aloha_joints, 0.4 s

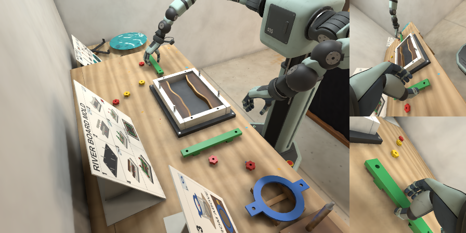R joints 115 55 30 81 18 -5 -63, 584 -412 32, 1 0 -100, 99 11 1, 44, tips 13 11 104, 18 67 105, 3 68 105, -11 68 102. L joints 150 69 31 111 46 -35 -110, 428 287 168, 0 -1 -100, -35 94 -1, 26, tips 13 -20 105, 18 -58 106, 4 -58 106, -11 -59 102. Torso joints 743. Base. Camera 856 707 681, -23 -69 -69, -92 38 -7
[2.622, 1.204, 0.544, 1.937, 0.803, -0.613, -1.916, 0.32, 0.013, -0.020, 0.105, 0.018, -0.058, 0.106, 0.004, -0.058, 0.106, -0.011, -0.059, 0.102, 2.003, 0.952, 0.529, 1.408, 0.309, -0.080, -1.104, 0.54, 0.013, 0.011, 0.104, 0.018, 0.067, 0.105, 0.003, 0.068, 0.105, -0.011, 0.068, 0.102, 0.743, 0.000, 0.000, 0.000]

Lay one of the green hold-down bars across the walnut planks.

[2.623, 1.204, 0.544, 1.937, 0.803, -0.613, -1.916, 0.32, 0.013, -0.020, 0.105, 0.018, -0.058, 0.106, 0.004, -0.058, 0.106, -0.010, -0.059, 0.102, 1.984, 0.949, 0.530, 1.401, 0.294, -0.075, -1.103, 0.46, 0.012, 0.016, 0.104, 0.018, 0.064, 0.105, 0.003, 0.065, 0.105, -0.011, 0.065, 0.102, 0.743, 0.000, 0.000, 0.000]
